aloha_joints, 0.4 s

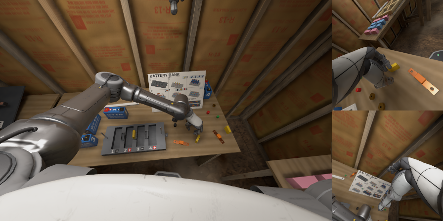R joints 117 42 -65 86 -95 98 -111, 561 28 677, 0 0 -100, 100 0 0, 104, tips 9 -10 133, 25 112 135, 7 113 135, -11 113 131. L joints 68 22 -94 102 78 -37 -22, 443 -132 99, 0 0 -100, 37 93 0, 26, tips 15 -30 134, 26 -72 136, 7 -72 135, -11 -43 71. Torso joints 922. Base. Head 5 55. Camera 129 6 760, 57 5 -82, 9 -100 0
[1.186, 0.381, -1.637, 1.772, 1.366, -0.640, -0.377, 0.25, 0.015, -0.030, 0.134, 0.026, -0.072, 0.136, 0.007, -0.072, 0.135, -0.011, -0.043, 0.071, 2.047, 0.732, -1.135, 1.499, -1.653, 1.705, -1.935, 1.00, 0.009, -0.010, 0.133, 0.025, 0.112, 0.135, 0.007, 0.113, 0.135, -0.011, 0.113, 0.131, 0.922, 0.000, 0.000, 0.000, 0.093, 0.961]

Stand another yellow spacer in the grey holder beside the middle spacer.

[1.171, 0.220, -1.649, 1.622, 1.417, -0.651, -0.480, 0.25, 0.015, -0.030, 0.134, 0.026, -0.072, 0.135, 0.007, -0.072, 0.135, -0.011, -0.043, 0.071, 2.047, 0.730, -1.135, 1.498, -1.654, 1.704, -1.935, 1.00, 0.009, -0.010, 0.133, 0.025, 0.112, 0.135, 0.007, 0.113, 0.135, -0.011, 0.113, 0.131, 0.922, 0.000, 0.000, 0.000, 0.095, 0.961]
